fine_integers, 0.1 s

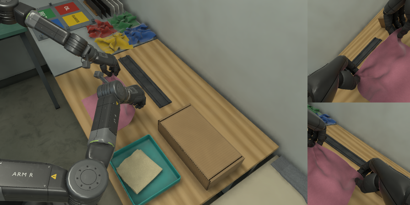R 568 -64 103, 0 21 -98, 99 16 4, 0, tips 16 47 121, 21 57 125, 4 55 124, -13 52 122, -28 54 110. L 569 120 103, 4 -1 -100, -97 24 -4, 0, tips 10 -49 120, 18 -54 125, 4 -57 126, -13 -48 122, -27 -51 109. Base. Camera 298 -649 841, 36 55 -76, 84 -54 0
56810,-6398,10274,-19324,-22885,-2510,0,1585,4657,12108,2143,5654,12527,392,5494,12387,-1290,5175,12181,-2760,5363,10953,56861,11983,10266,-19149,24547,-504,0,963,-4943,12020,1768,-5366,12543,400,-5704,12586,-1263,-4836,12194,-2713,-5074,10915,0,0,0

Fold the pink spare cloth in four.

55557,-6460,10657,-19321,-22879,-2498,0,1716,5832,11588,2031,4468,12039,436,5162,12254,-1291,5170,12182,-2767,5357,10954,55676,11998,10749,-19136,24529,-624,0,1857,-6997,10967,1993,-3619,11695,489,-4592,12064,-1263,-4831,12195,-2719,-5068,10915,-1,-2,1
